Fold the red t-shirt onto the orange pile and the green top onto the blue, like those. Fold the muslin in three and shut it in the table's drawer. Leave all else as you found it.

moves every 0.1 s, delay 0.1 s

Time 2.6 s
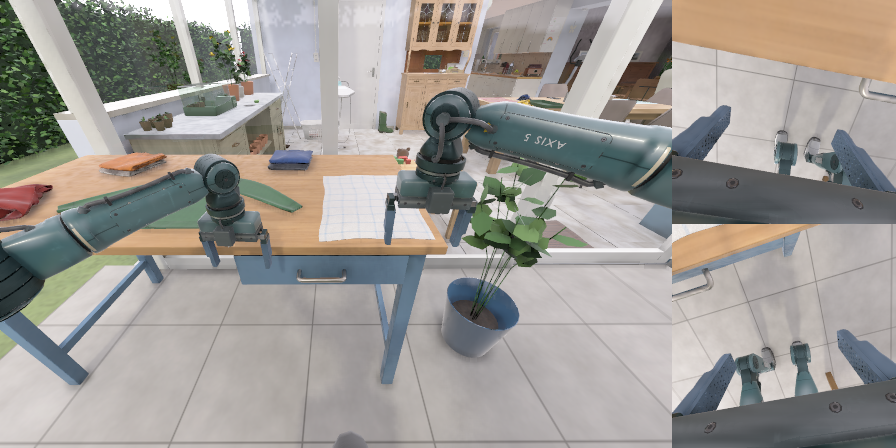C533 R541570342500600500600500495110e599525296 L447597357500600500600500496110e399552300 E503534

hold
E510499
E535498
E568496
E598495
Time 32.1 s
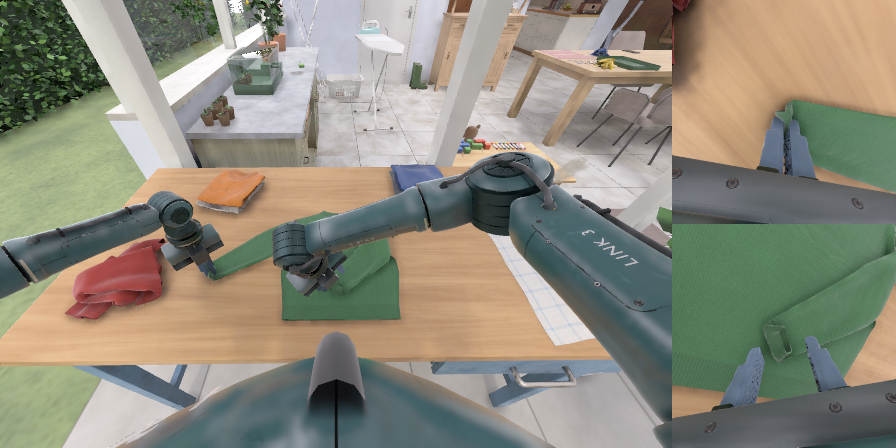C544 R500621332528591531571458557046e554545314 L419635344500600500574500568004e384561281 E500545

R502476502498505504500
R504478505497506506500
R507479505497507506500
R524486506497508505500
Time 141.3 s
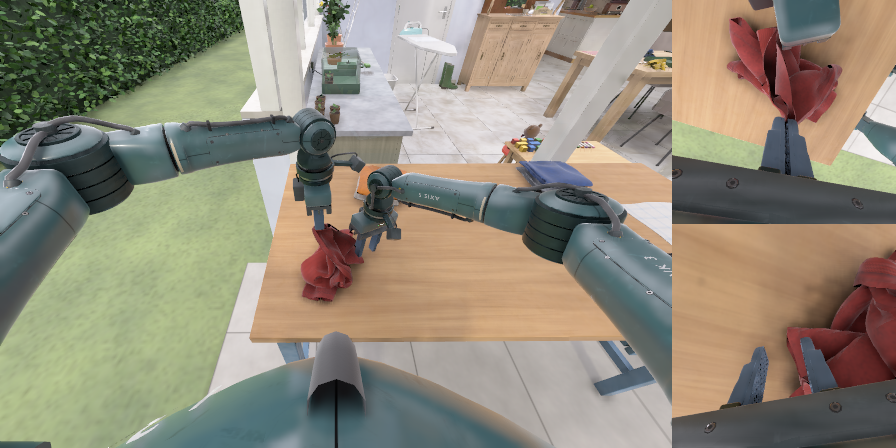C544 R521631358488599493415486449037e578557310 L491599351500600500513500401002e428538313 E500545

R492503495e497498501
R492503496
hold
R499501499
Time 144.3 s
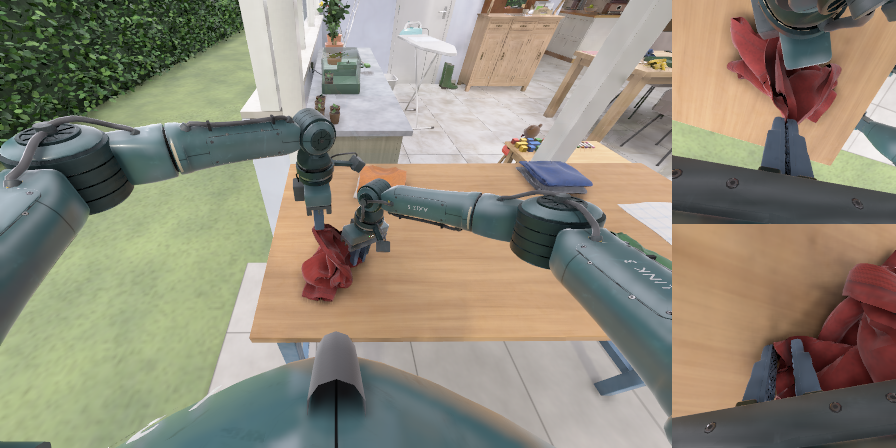C544 R517638355488599493415486449012e575560310 L491599351500600500513500401002e428538313 E500545

R499501499500500500497
R498501499
R498501499500500500495
hold
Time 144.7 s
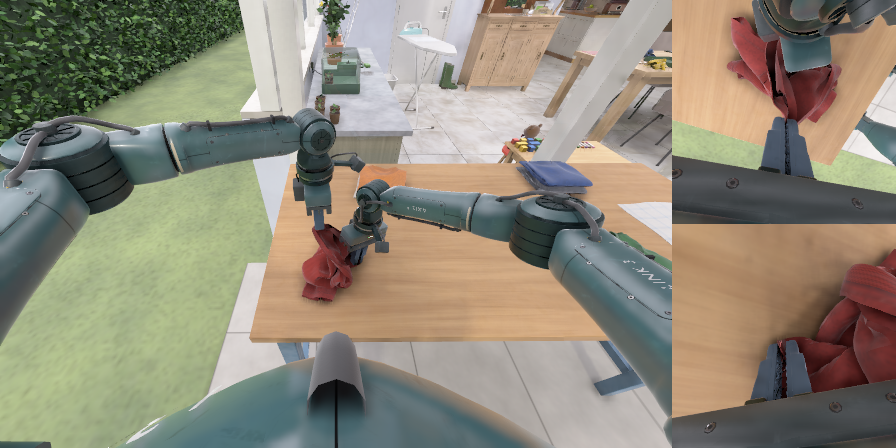C544 R516638355488599493415486449004e574560310 L491599351500600500513500401002e428538313 E500545

R499501499
hold
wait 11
R503492500501496500500 L498498500500501500500
R507484499501493500500 L496496499500502500500
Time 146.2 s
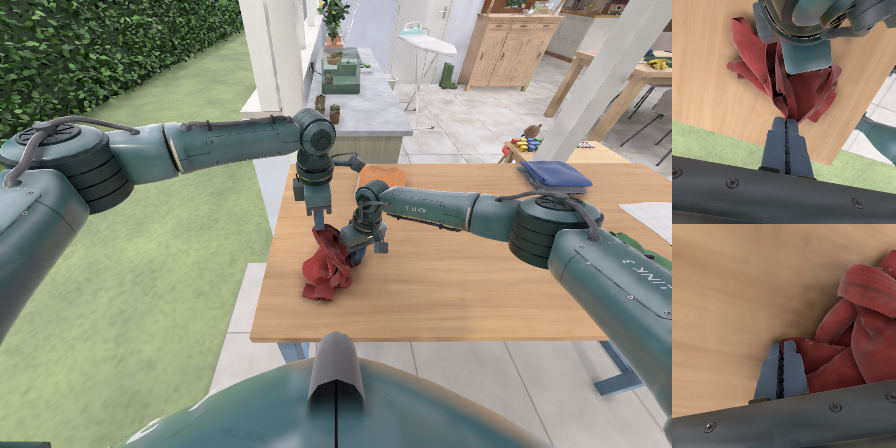C544 R516637354488599493416486448003e575559310 L491599351500600500513500401002e427538313 E500545

R509480500501492499500 L496495498500502500500
R508480500502492499500 L496496498500503500500
R508480500502492500500 L495496499500503500500
R508479500501491500500 L495495499500502500500
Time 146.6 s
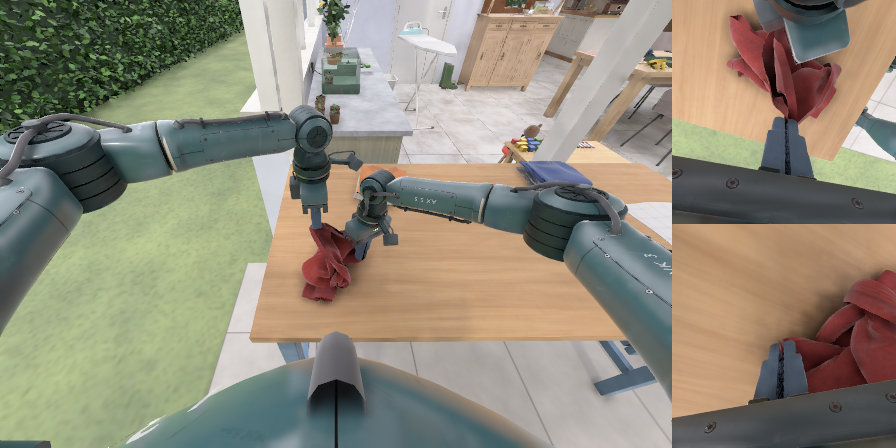C544 R519629354490599494422488438003e580554310 L489598351500600500509500400002e425537312 E500545

R509480500501491500500 L496495499500502500500
R508479499502491499500 L496495499500503500500
R508477497503490498500 L496492498501502500500
R507473496503488498500 L496489498502501500500
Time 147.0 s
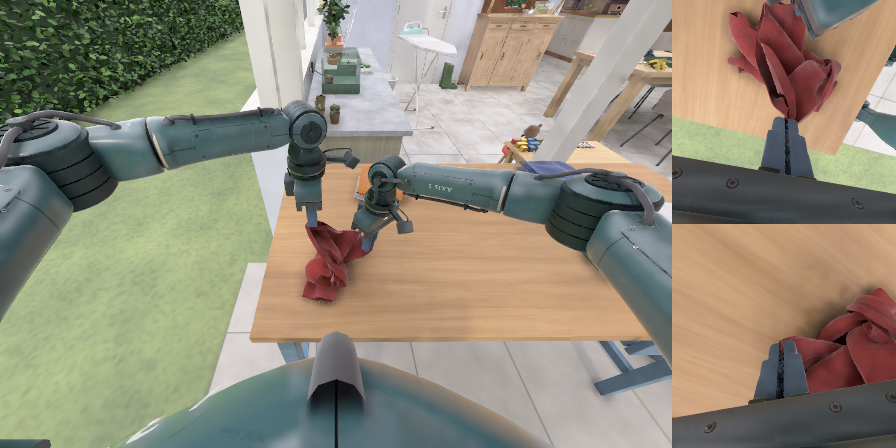C544 R523620354491599496431491428003e585549309 L488595350500600500506500400002e423535312 E500545

R508472495503486498500 L496487497502502500500
R508472495503486497500 L496487497
R508471495503486497500 L496486497502502500500
R507471495503486497500 L496487497
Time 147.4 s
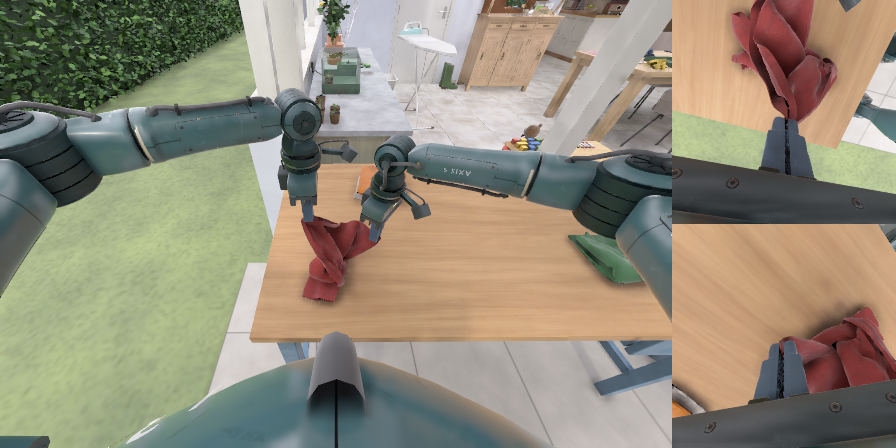C544 R526608352495600499447497415003e589542308 L486590349500600503504502400002e420533311 E500545

R507472495503486497500 L496487497502501500500
R507472495503486497500 L496486498502502501500
R508471495503487498500 L496486498502502501500
R508471495503487498500 L496487497502502500500e495489497
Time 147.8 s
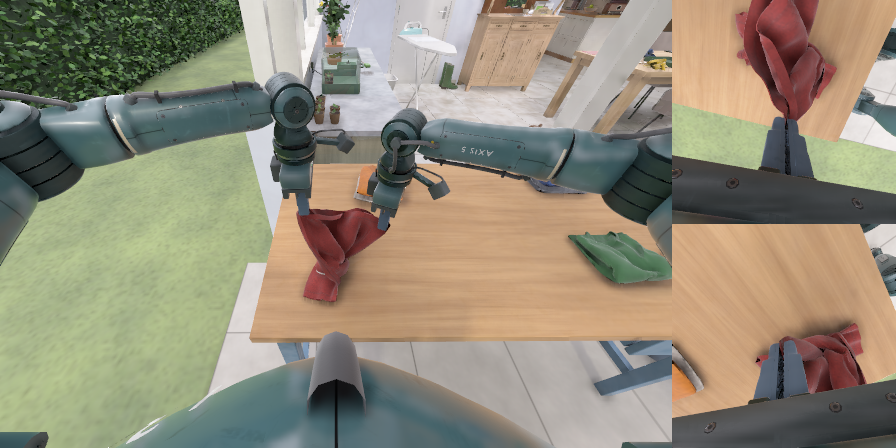C544 R529595349499600504466503406003e593535306 L484584348500600506501506400002e418530310 E500545

R508472495504486497500 L496487497
R506471495504486497500 L496486497502501500500
R504470497506491498500 L497480498505501500500
R502469498508496499500 L498474499508501500500
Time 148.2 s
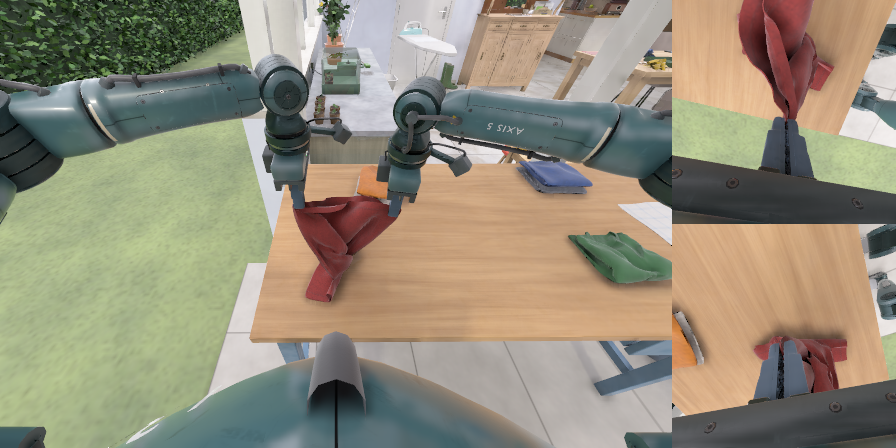C544 R532583347501600510485510402003e597529304 L482578347500600509500509400002e415525308 E500545

R501469498509498499500 L499471499510500500500
R501468498509498499500e507481492 L498471499510500500500
R501468498509498499500 L498472499509500500500
R501468498509498499500 L498471499509500500500
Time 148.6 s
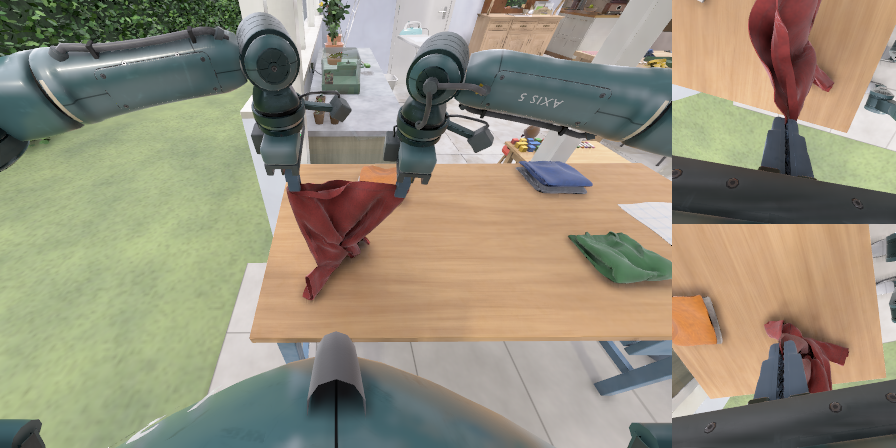C544 R533569347502597523489523403003e599521301 L482565346500597523499523403002e412519305 E500545

R501468499510497499500 L499471499510500500500
R500468499510497499500 L499471498510500500500e496482492
R500468498509498500500 L499471498509500500500
R501468498509498500500 L498470499509500500500
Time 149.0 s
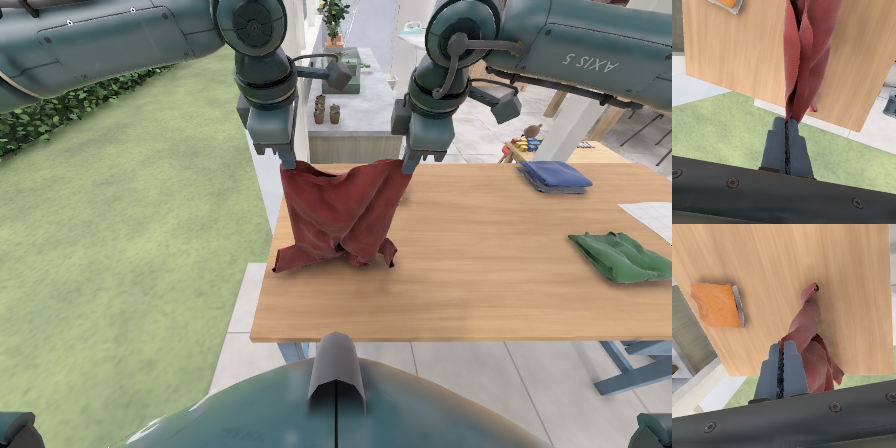C544 R533555346502593537493537407003e601515298 L481552346500593537499537407002e411512302 E500545

R501467498510498499500 L498470499510500500500
R501467498510498499500 L498471498510500500500
R500467498510498499500 L499471498510500500500
R500468499509498499500 L499471499510500500500
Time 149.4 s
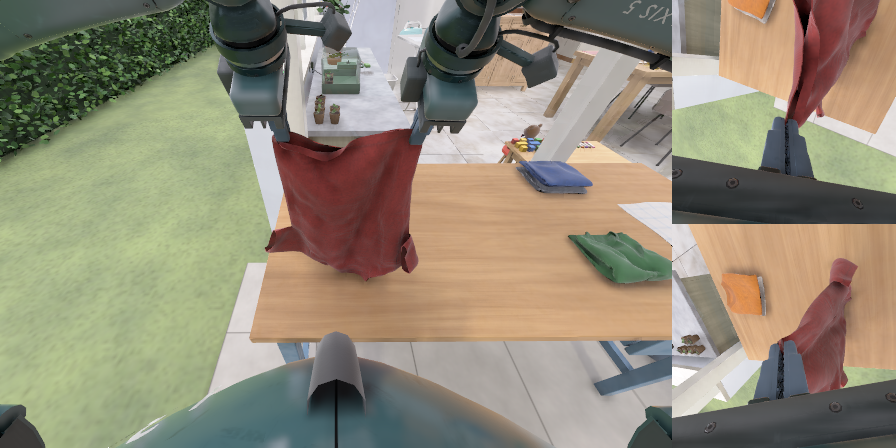C544 R534541345501587550496550414003e602510295 L480540345500587550499550413002e409507299 E500545

R500468498509498499500 L499471499509500500500
R500470498509498499500 L498472499509500500500
R501481499506498500500 L499482499
L500494499502500500500
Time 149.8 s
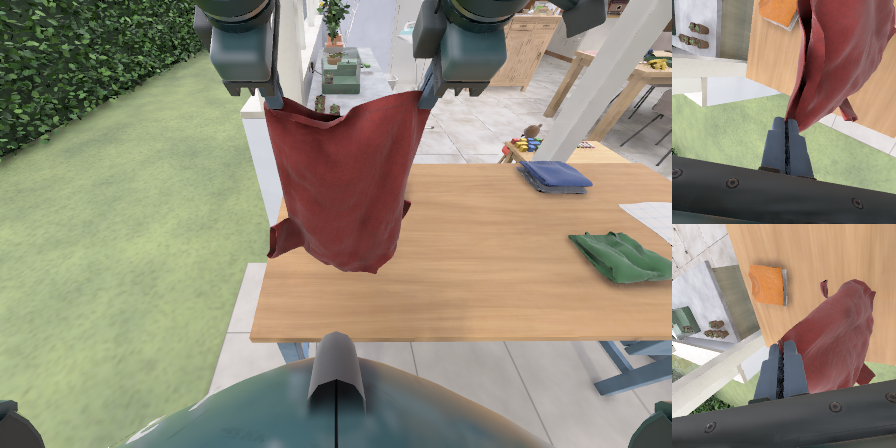C544 R534527344501579561499561421003e603506292 L480527345500579561499561421002e409503297 E500545

R500500501
hold
hold
L500500500
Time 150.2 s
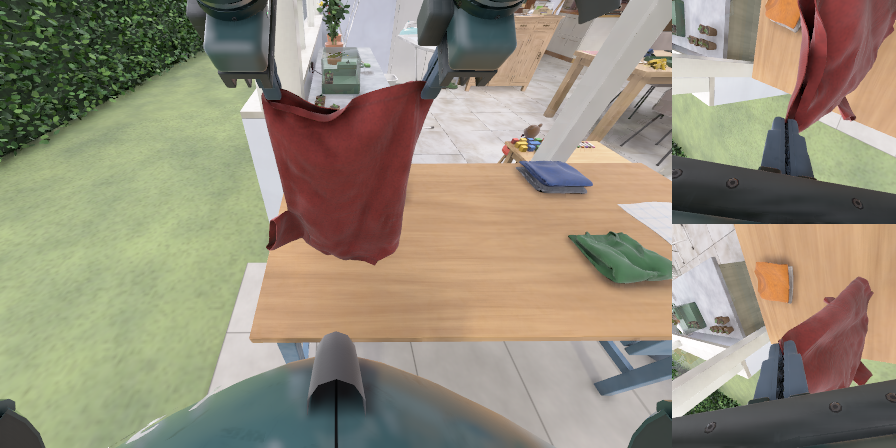C544 R534527344500579561500561421003e603506292 L480527344500579562499562421002e409503297 E500545

hold
hold
hold
hold
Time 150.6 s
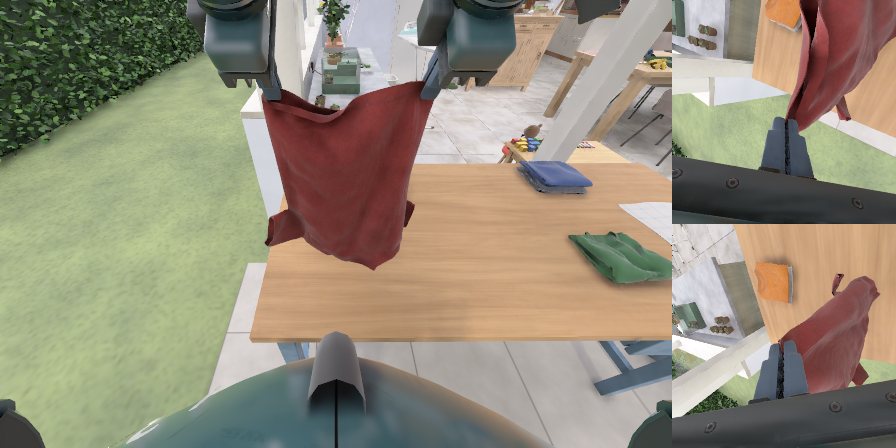C544 R534527344500579561500561421003e603506292 L480527345500579562499562421002e409503297 E500545

hold
hold
hold
hold
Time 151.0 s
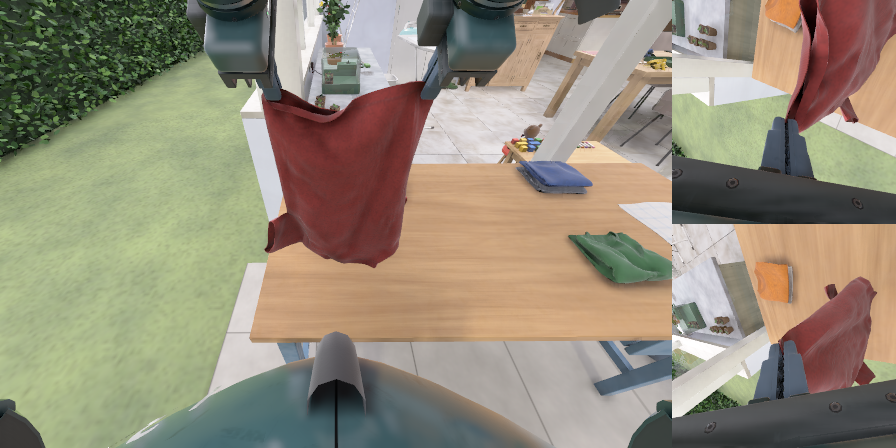C544 R534527344500579561500561421003e603506292 L480527345500579561499561421002e409503297 E500545

hold
hold
hold
hold
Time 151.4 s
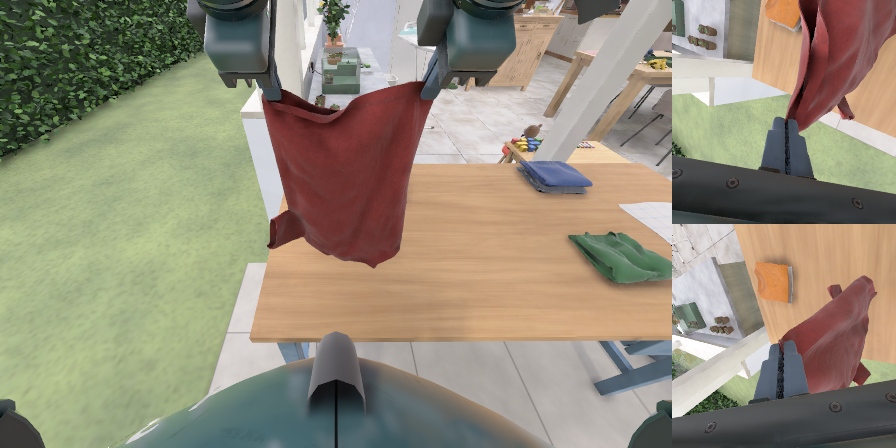C544 R534527344500579561500561421003e603506292 L480527345500579561499561421002e409503297 E500545

hold
hold
hold
hold
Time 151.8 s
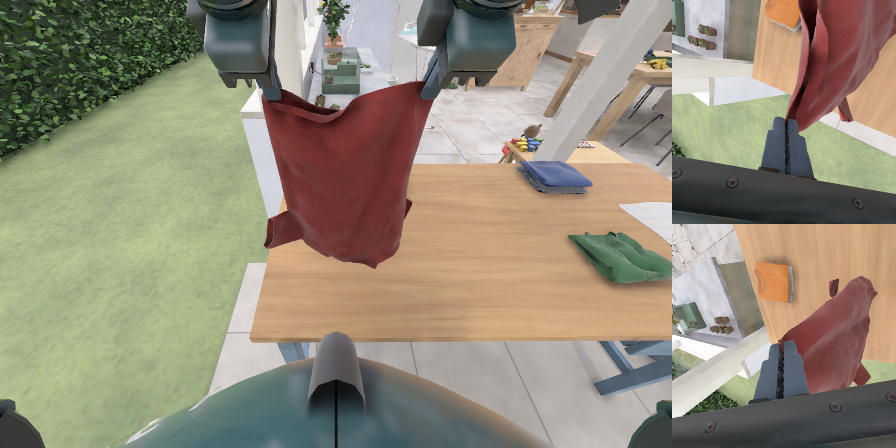C544 R534527344500579561500561421003e603506292 L480527345500579561499561421002e409503297 E500545

hold
hold
hold
hold
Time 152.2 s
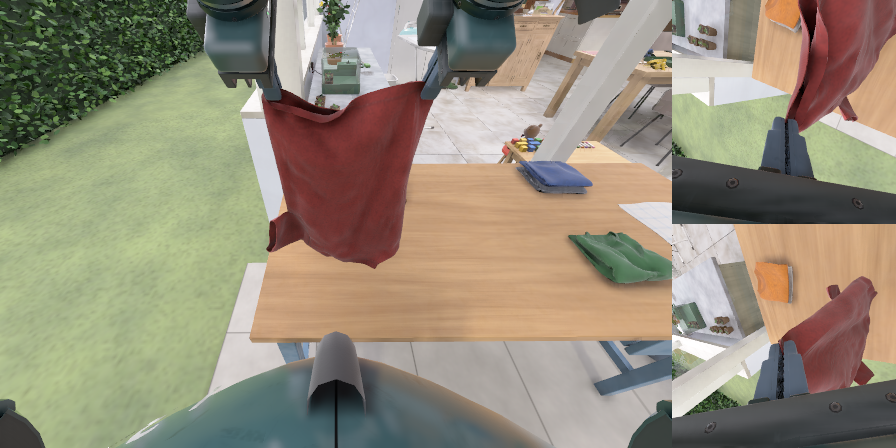C544 R534527344500579561500561421003e603506292 L480527345500579561499561421002e409503297 E500545

hold
hold
hold
hold
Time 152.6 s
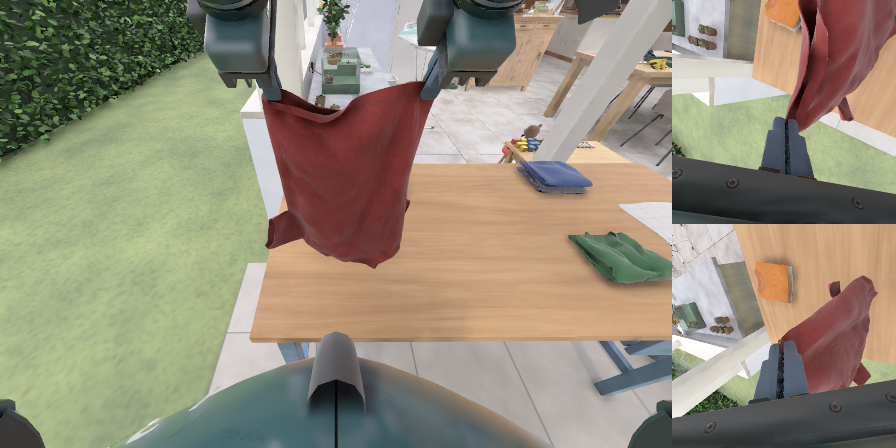C544 R534527344500579561500561421003e603506292 L480527345500579561499561421002e409503297 E500545

hold
hold
hold
hold
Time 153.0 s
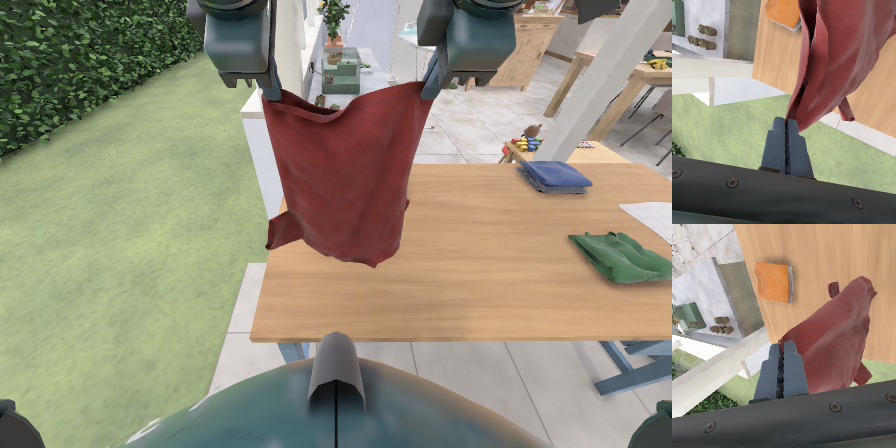C544 R534527344500579561500561421003e603506292 L480527345500579561499561421002e409503297 E500545

hold
hold
hold
hold
hold
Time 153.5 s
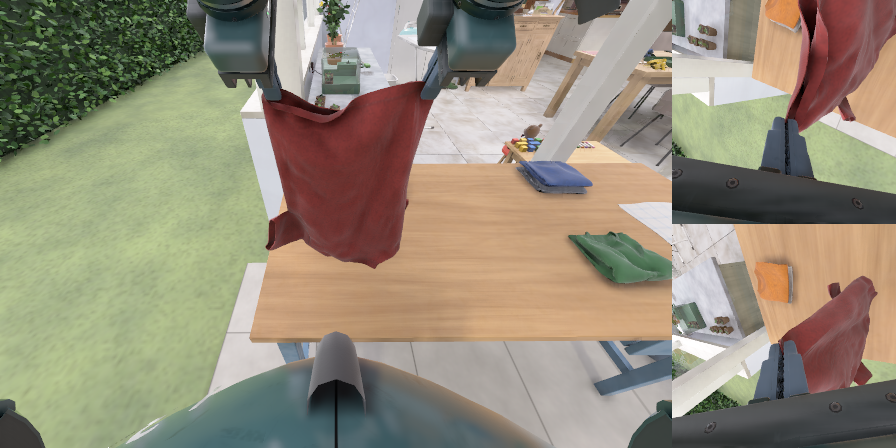C544 R534527344500579561500561421003e603506292 L480527345500579561499561421002e409503297 E500545

hold
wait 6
R502500500 L498500500
R505500500 L495500500
R506500500 L494500500
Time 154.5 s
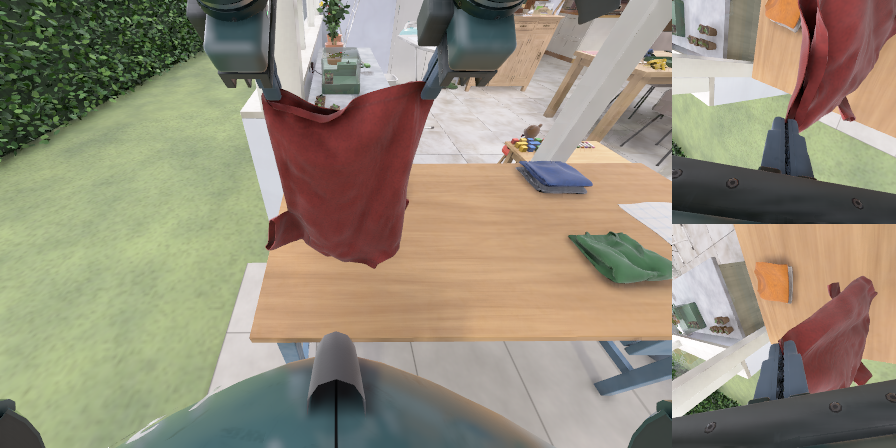C544 R534527344500579561500561421003e603506292 L479527345500579562499562421002e408503296 E500545

R506500500 L495500500
R505500500 L495500500e496498496
R505500500 L495500500
hold
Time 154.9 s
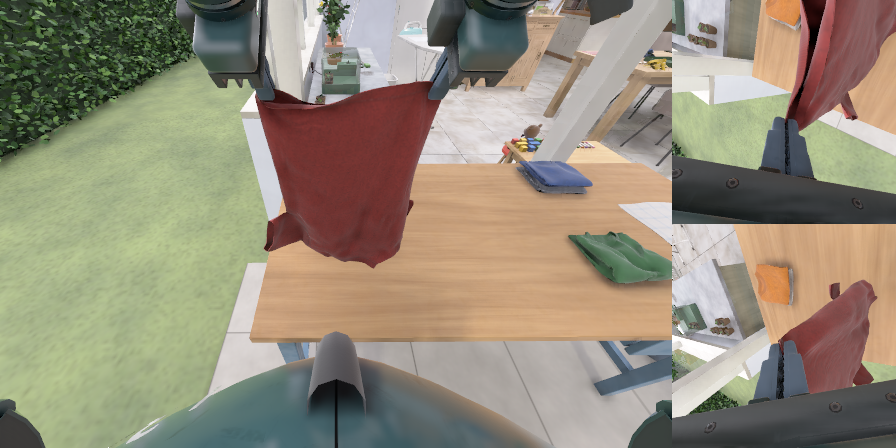C544 R537527344500579561500561421003e605507291 L477527345500579562500562421002e406503295 E500545

hold
hold
hold
hold
